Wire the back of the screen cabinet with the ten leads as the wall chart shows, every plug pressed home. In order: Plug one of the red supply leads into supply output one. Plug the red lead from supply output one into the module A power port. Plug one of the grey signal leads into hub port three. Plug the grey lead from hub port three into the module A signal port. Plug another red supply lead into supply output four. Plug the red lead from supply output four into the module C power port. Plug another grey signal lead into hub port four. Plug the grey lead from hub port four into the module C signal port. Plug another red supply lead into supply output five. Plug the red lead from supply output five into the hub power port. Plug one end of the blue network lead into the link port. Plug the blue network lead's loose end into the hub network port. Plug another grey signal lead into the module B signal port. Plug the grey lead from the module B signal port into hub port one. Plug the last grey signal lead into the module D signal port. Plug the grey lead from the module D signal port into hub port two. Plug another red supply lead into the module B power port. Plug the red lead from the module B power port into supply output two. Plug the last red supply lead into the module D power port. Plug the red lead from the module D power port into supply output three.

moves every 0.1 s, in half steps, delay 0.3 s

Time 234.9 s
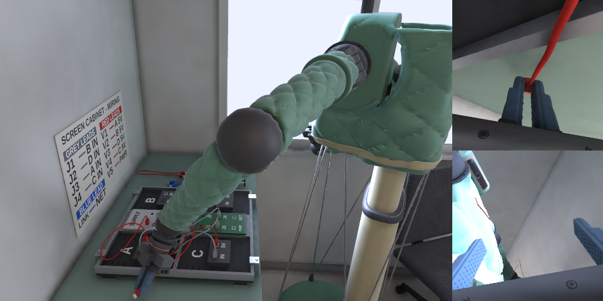C524 R601618613460414468421514560110e745636623 L441691427461581457574500433011e515553386

L576422573531478474500
Re498502501 L592436582538474470500e548478475
L599444584543474470500
L600446588547472471500
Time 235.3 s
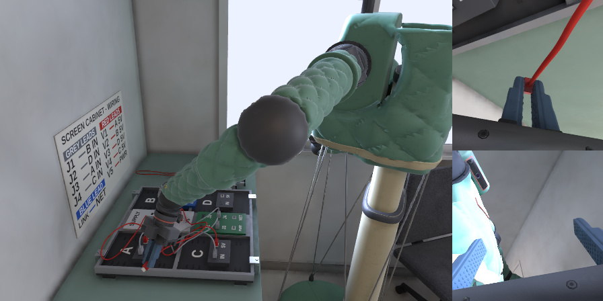C524 R601618613460414469421514560110e745635623 L449672437470587462578500438011e524546380

L604454591550472472500
L605462595551470476500e550486480
L606474597552470478500e550492480
L606484599555472481500
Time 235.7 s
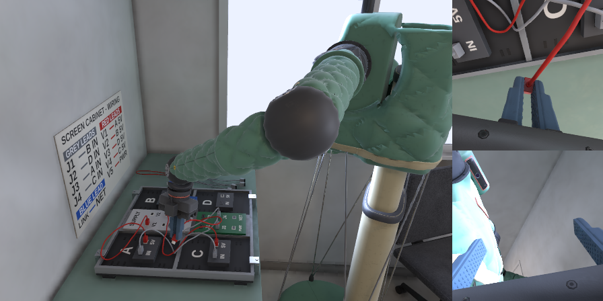C524 R601618613460414468421514560110e745636624 L469661454493599487589500454011e534541375

L604496597554472483500
L604506599554472485500
L599512597553472488500e519502493
L588516588552474492500e511508496
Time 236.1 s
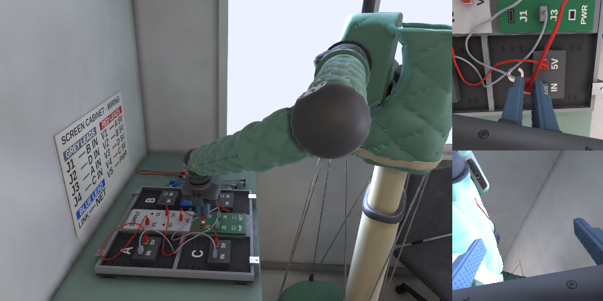C524 R601618613460414468421514560110e745635624 L489657473506597523596501472011e544539371

L567530564539480495500
L544546540523488498500
L522560522510494499500
L510564509
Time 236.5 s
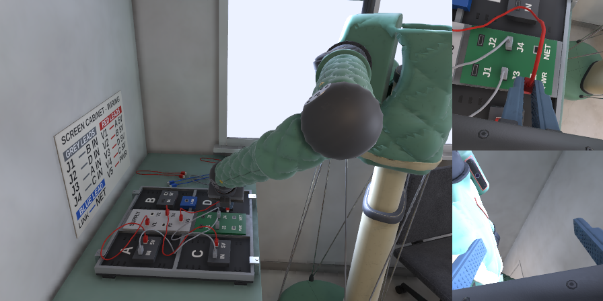C524 R601618613460414468421514560110e745636624 L508660491505583556600500490011e547539370

L503562503
L503550503500500500500
L503530501
hold
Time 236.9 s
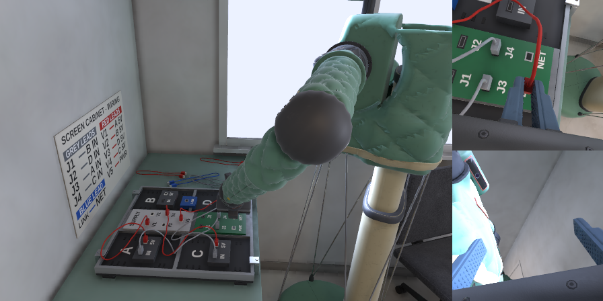C524 R601617613460414468421514560110e745636624 L512672495504578562600500494011e538543373

L504498501
hold
hold
hold
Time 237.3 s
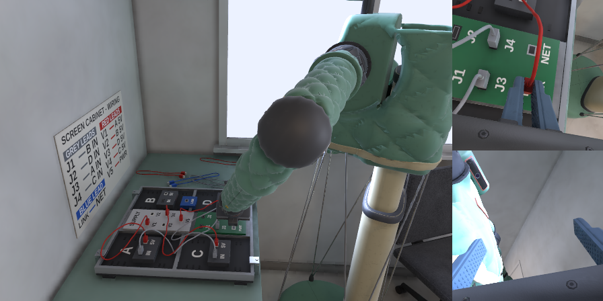C524 R601618613460414468421514560110e745636624 L512678495504578562600500494011e532545376

hold
L501498502
L501500502
hold
hold
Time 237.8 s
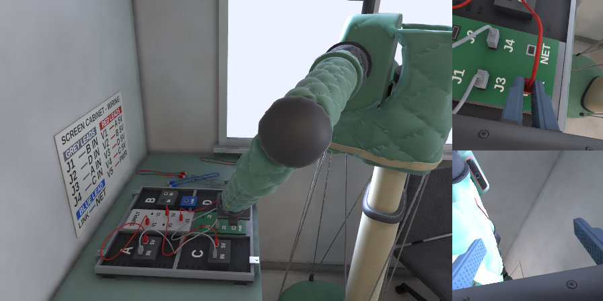C524 R601618613460414468421514560110e745636624 L512678495504578562600500494011e532545376

hold
L505502502492500501500
L505506502481500500500
L505510502475500502500
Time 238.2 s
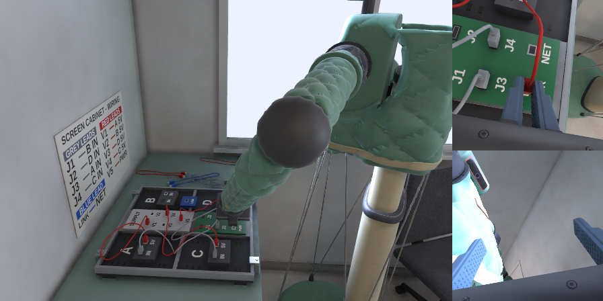C524 R601618613460414468421514560110e745636624 L511678495504578562600500494011e531546376

L503510501477500502500
L503510501486500503500
L501508502
L504504505502500499500
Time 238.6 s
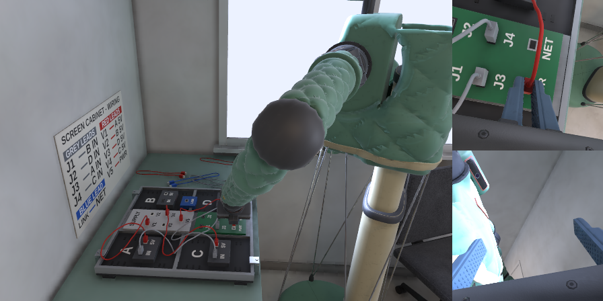C524 R601618613460414468421514560110e745636624 L512680495503584554600500494011e529547377

L505500509508500499500
L506502506516500499500
L507502502523500498500
L508504499522500497500
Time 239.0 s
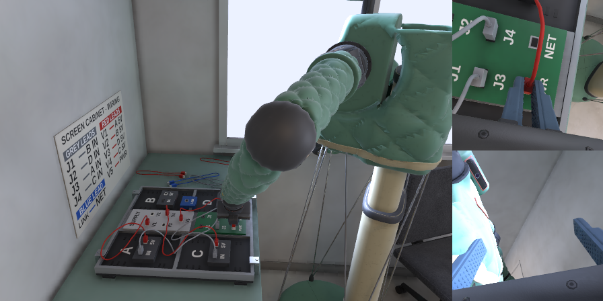C524 R601618613460414468421514560110e745636624 L512682496503587549600500494011e527548379

L503506497516500499500
L502508495510500499500
L502510493
L504510494
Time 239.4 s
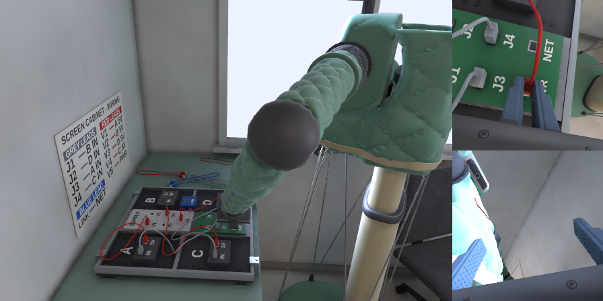C524 R601618613460414468421514560110e745636624 L512682495503578562600500495011e528547378

L506512498494500500500
L504510501
L503508501
hold
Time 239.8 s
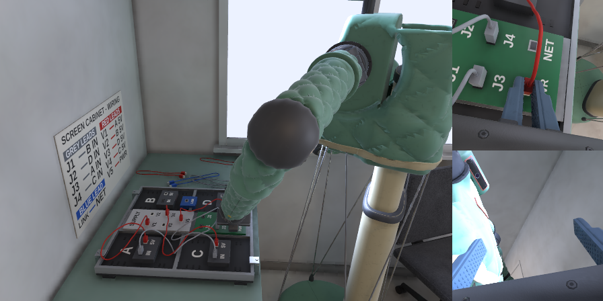C524 R601618613460414469422514560110e745636624 L512683495503576565600500495011e527547378

hold
L504504499
L504502499
L504500499
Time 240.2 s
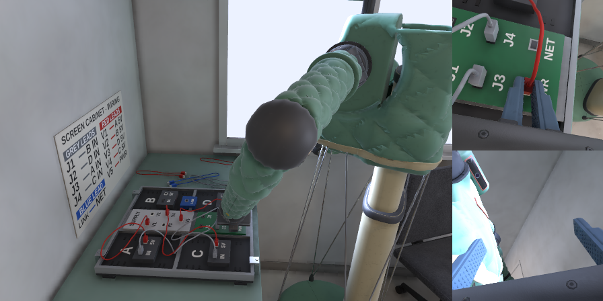C524 R601618613460414468421514560110e745636624 L512684495503577564600501495011e527548379

hold
hold
L504500499498500501510
hold
hold
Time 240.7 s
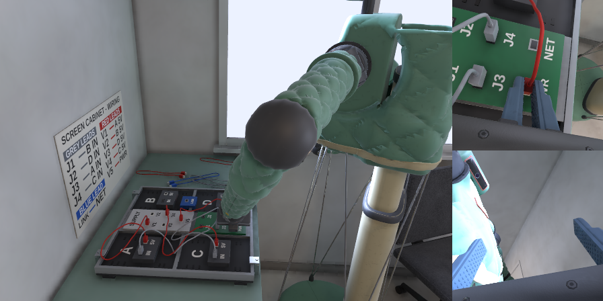C524 R601618613460414469422514560110e745636624 L512684495503577563600500495011e527548378

hold
hold
hold
hold
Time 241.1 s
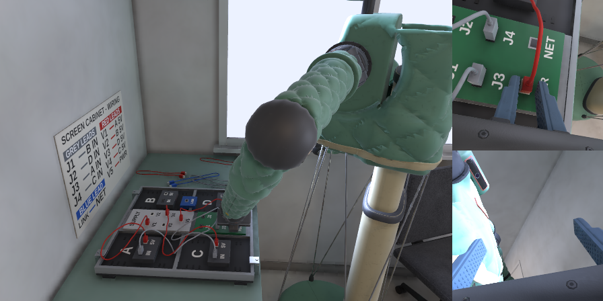C524 R601618613460414468421514560110e745636624 L512684495503578563600500495021e527548379

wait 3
L503480490
L502460476
L504446463
L504440456
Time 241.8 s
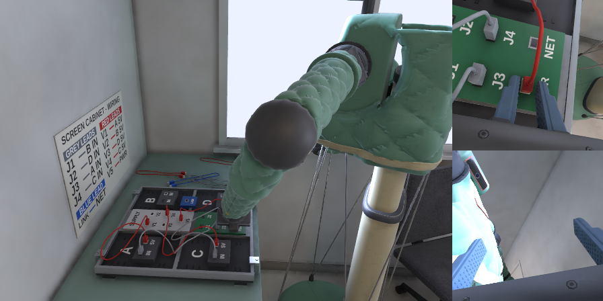C524 R601618613460414468421514560110e745636624 L512684495503578563600500495021e527548378

L502432457
L499428462500502500500
L499424479501510502500
L497420503503522508500
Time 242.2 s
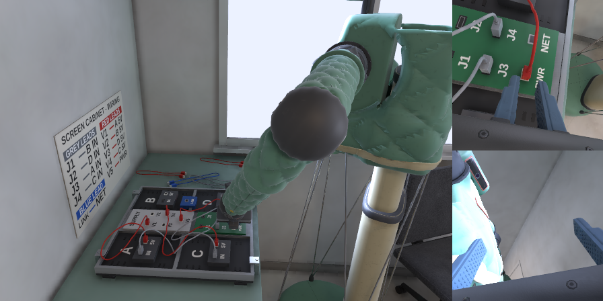C524 R601617613460414468421514560110e745636624 L512675488503578563600500495021e539540373

L496438548506542517500
L496458591506560523500
L492472611507568527500
L491476613508570529500
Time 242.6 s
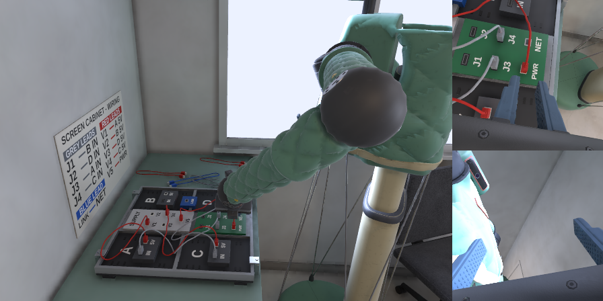C524 R602617613460414468422514560110e745636624 L511660483506578563599503488021e555532368

L493476608508568529500
L495476608509566531500
L496478605509566531500
L496480605509566531500
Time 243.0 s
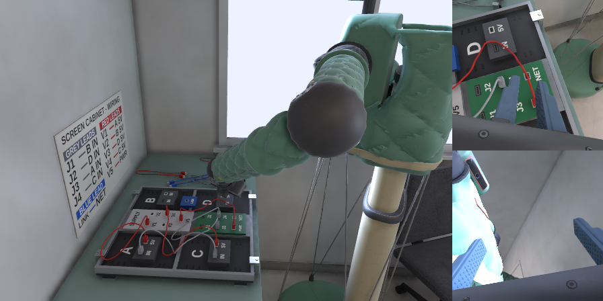C524 R601617613460414468421514560110e745636624 L510653502520577561582521447021e539540373

L495486608509566531500e380542580
L494494610507566532519e377544596
L490500611505566532500e375540609
L493508613505566532500
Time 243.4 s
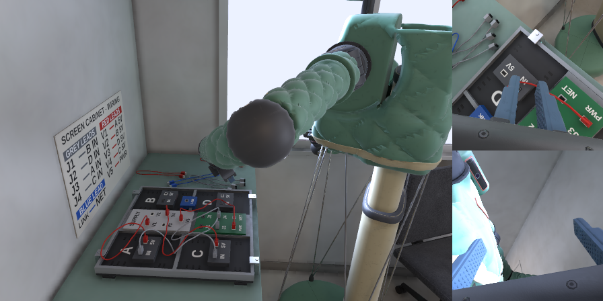C524 R601618613460414469421514560110e745636624 L508649524530579553542539418021e516550385

L491514615505566532500
L492524617503566533500
L491534620500566532500e394532664
L488540618499564532500
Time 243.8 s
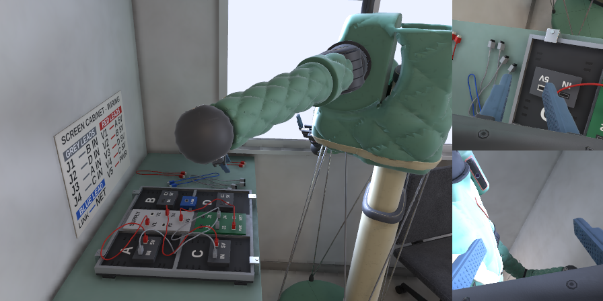C524 R601618613460414469422515560110e745636623 L506649546535584541491547412040e491559407

L486550619496562531500
L487556615494558532500
L487558615493556530500
L486558611492554530500e461520674
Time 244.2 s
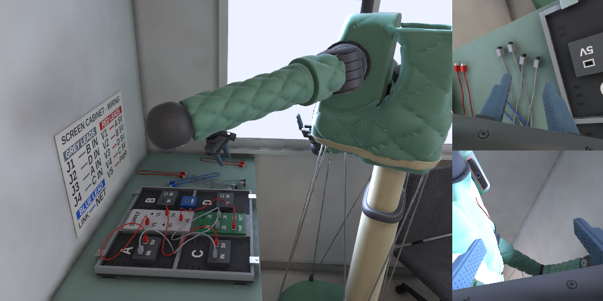C524 R601617613460414469422514560110e746635623 L504655567532591528448541426040e469566439

L484560613490552531500e471512684
L483558610489548529500e485512677
L485558598490542527500e497512662
L489560578491534522500e506520627
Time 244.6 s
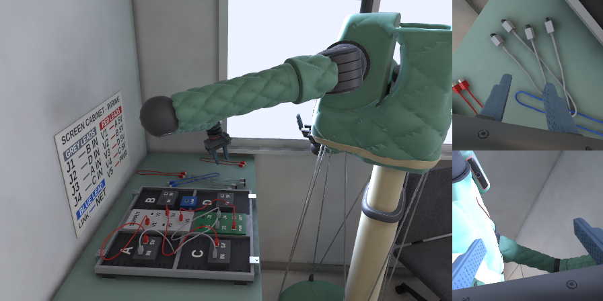C524 R601618613460414469422515560110e746635623 L500669594519598510412522458040e458572475

L492554543e511524579
L498548513499506504500e511530537
L499528496
hold
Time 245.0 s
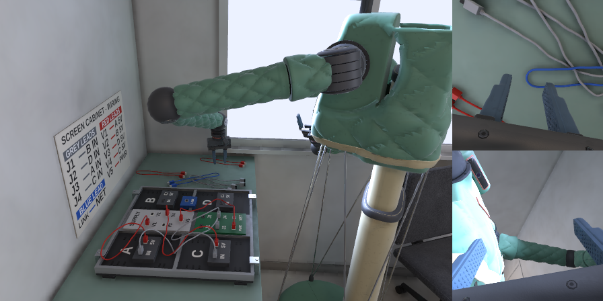C524 R601618614460414469421515560110e746635623 L496681615502600499401502486040e457574507

hold
hold
hold
hold
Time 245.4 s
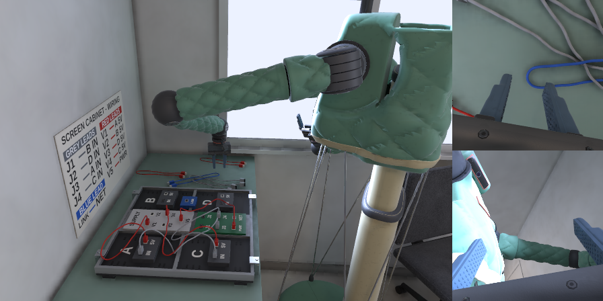C524 R602618613460414469421514560110e746635623 L496688617500600499401500489040e458578511

L501498496
L499498492
hold
hold
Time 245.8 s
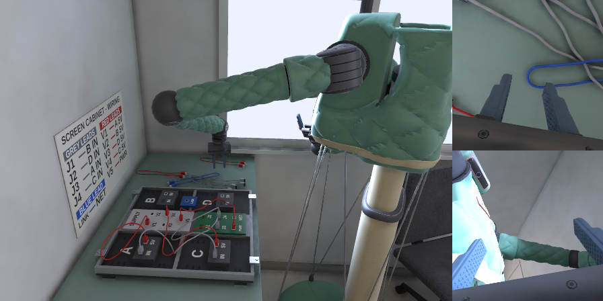C524 R602618614460414469421515560110e746635623 L496688617500600499401500488040e458578511

hold
hold
L499508498500514500475
L500518500501526502500
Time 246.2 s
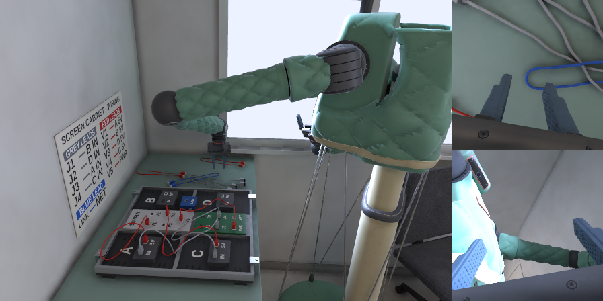C524 R602618614460414469421514560110e746635623 L496688616500600499401500488040e458578510

L500524500501530502500
L500524500500528500500
L497524499502520499500
L499524498
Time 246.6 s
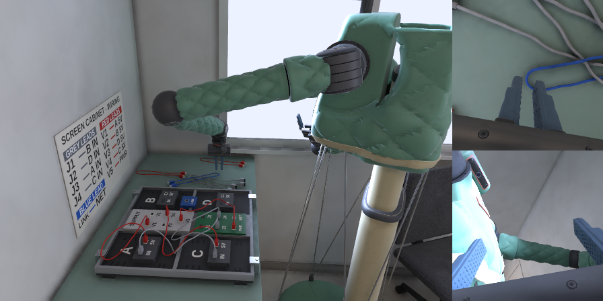C524 R602618614460414469421514560110e746635623 L496691617500600499400500500015e458578512

L501524496
L501522497
L501512497
hold
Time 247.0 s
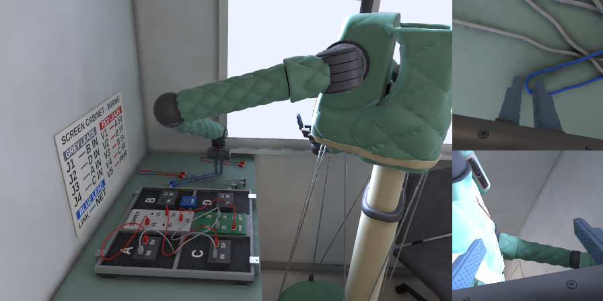C524 R602618614460414469421514560110e746635623 L496696617500600499401500511015e459580513

hold
L501498497500500500485
hold
hold
hold
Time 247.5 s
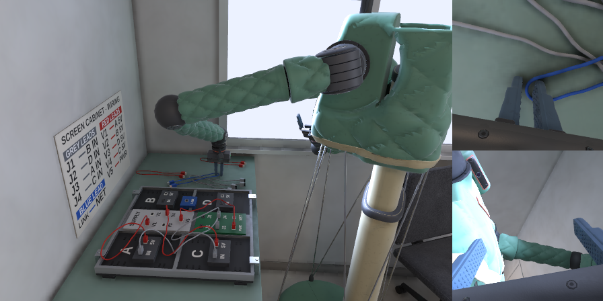C524 R602618614460414469421514560110e746635623 L496699617500600500401500511015e459582513

hold
hold
L501476497
L500454500500498500500
L500430500
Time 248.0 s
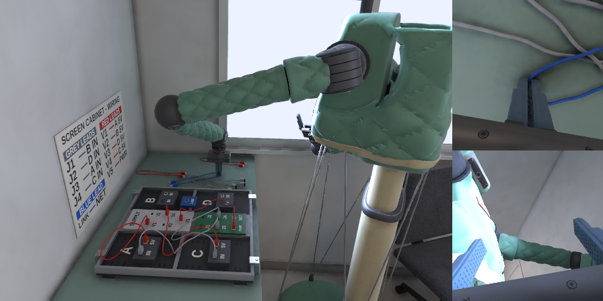C524 R602618614460414469421514560110e746635623 L496699617500600500401500511003e459582514

L502418499
L501406497e486446490
L501402497e486440490
L501400497500500500500
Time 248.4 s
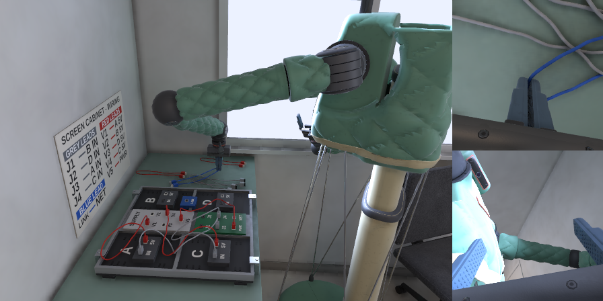C524 R602618614460414469421514560110e746635623 L496689617500600500401500510003e458578512

L502402499
L502402499
L502400499
L503402497
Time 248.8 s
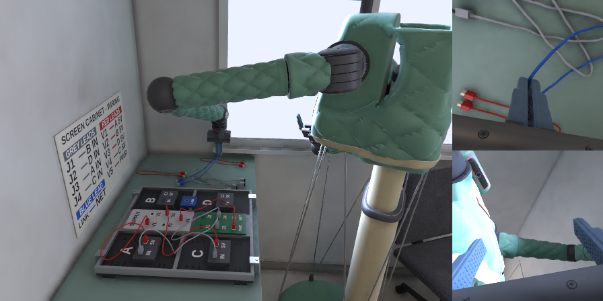C524 R602618614460414469421514560110e746635623 L496670617500600500401500510003e455566509

L504402499e495446491
L506406500e496448495
L512406504e497446503
Re494508502 L525422510500500500500
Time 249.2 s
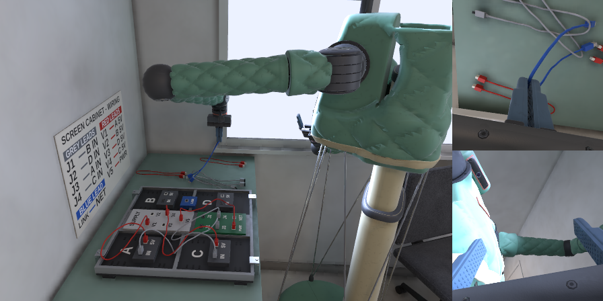C524 R602618614460414469421514560110e746635623 L496650617500600500401500510003e454556506

L538436517e500472525
L544444523e502482535
L552456522e503486539
L550452523
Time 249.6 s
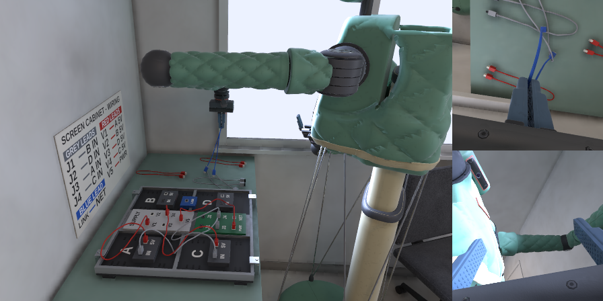C524 R602617614460414469421515560110e746637623 L499633619500600500401500510003e453545507

L550454523
L548456522
L542462517
L524476509
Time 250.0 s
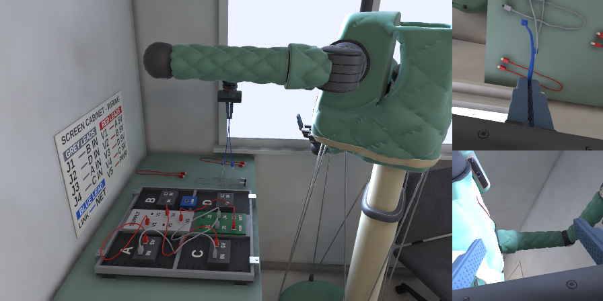C524 R601618614460414469421514560110e746635623 L509624625499600500401499510003e454540514

hold
L501498496
hold
hold
